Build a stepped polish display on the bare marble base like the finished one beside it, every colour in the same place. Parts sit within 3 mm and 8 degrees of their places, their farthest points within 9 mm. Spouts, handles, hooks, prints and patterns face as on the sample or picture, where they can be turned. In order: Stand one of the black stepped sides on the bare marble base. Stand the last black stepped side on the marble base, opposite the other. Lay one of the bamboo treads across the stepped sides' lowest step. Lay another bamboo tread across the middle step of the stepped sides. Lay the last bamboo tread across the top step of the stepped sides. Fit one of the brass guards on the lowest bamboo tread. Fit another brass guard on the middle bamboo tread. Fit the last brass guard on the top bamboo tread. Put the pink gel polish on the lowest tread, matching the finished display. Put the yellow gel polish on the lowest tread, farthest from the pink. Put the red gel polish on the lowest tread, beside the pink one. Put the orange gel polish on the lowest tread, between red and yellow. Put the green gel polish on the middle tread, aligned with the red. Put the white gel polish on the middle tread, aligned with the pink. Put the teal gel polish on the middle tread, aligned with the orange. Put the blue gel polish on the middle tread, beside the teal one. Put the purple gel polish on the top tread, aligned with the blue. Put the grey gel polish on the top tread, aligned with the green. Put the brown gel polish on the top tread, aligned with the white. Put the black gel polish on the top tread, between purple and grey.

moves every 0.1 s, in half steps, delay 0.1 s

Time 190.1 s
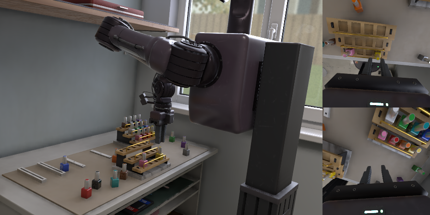C511 R503595598500600500510500600029e569492603 L505592546500600501554499584023e461493496

L455492436500498500500
L445500421500496500500
L441504413
L440504412500496500500
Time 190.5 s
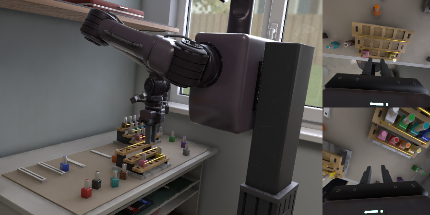C511 R502595598500600500510500600029e569492603 L494590532500600501551499586024e453489483

L438502413e469496400
L440502415499496498500e477496396
L441504413
L438504413498496501500
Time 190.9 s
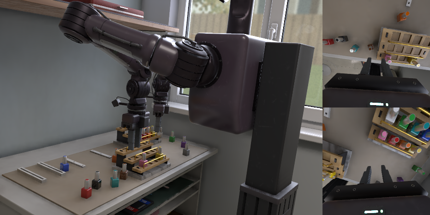C511 R502595598500600500510500600029e569492603 L481591513501600501549499587029e445489460

L438504413
L440502415500496500500
L440502415500496500500e522520384
L440504415498496501500
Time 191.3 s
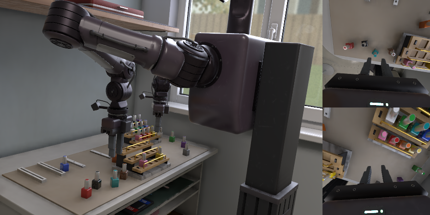C511 R502595598500600500510500600029e569492603 L467592494501600501547499588029e445493433

L444504416498496501500
L448506424e541554404
L458516439500498500500
L471528457498498501500
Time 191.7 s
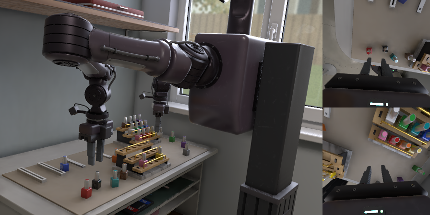C511 R502595598500600500510500600029e569492603 L454594477501600501545499589029e453502408

L485532476
L495532491e496512501
L499522498e494512505
L502512499
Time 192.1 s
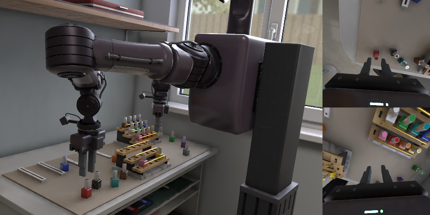C511 R502595598500600500510500600029e569492603 L451601472500600500544500590029e456507403

L503504500
hold
hold
hold
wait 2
